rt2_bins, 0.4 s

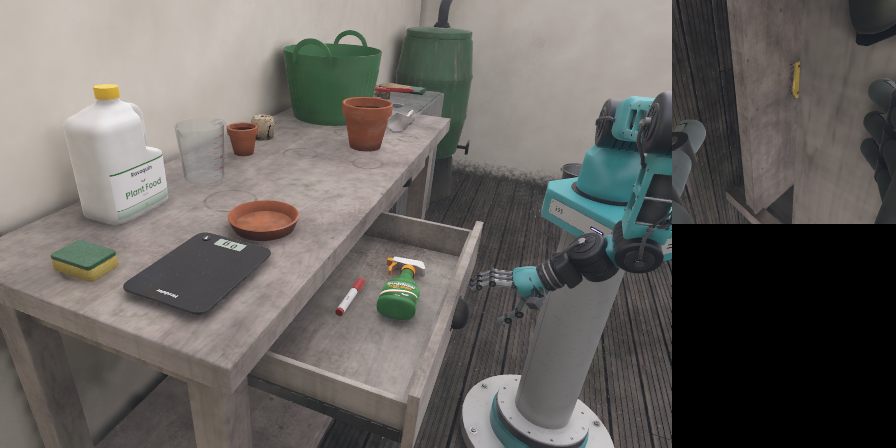R 425 110 744, 57 -47 -67, 52 -41 74, 91, tips 0 -54 122, 19 52 123, 0 52 123, -19 53 123. Camera 1063 767 1361, -34 -82 -46, -93 36 3

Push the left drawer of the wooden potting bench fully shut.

0 159 96 128 128 128 128 35 128 128 128 128 128 128 128 128 128 128 128 128
